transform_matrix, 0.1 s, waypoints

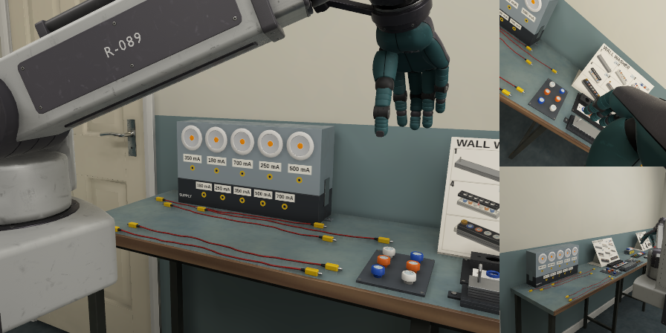R 357 -400 1161, 0 0 -100, 100 0 0, 93, tips 15 -10 122, 21 103 119, 4 105 123, -13 105 119, -28 101 98. Base. Camera -220 -567 1205, 81 56 -18, 57 -82 1
matrix: 0.000 1.000 0.002 0.357 1.000 0.000 0.001 -0.400 0.001 0.002 -1.000 1.161; gripper: 0.093; thumb: 0.015 -0.010 0.122; index: 0.021 0.103 0.119; middle: 0.004 0.105 0.123; ring: -0.013 0.105 0.119; little: -0.028 0.101 0.098
base: 0.000 0.000 0.000

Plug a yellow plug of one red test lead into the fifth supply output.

matrix: 0.000 1.000 0.001 0.357 1.000 0.000 0.000 -0.400 0.000 0.001 -1.000 1.161; index: 0.019 0.103 0.119; middle: 0.004 0.090 0.124; ring: -0.013 0.098 0.121; little: -0.028 0.099 0.099
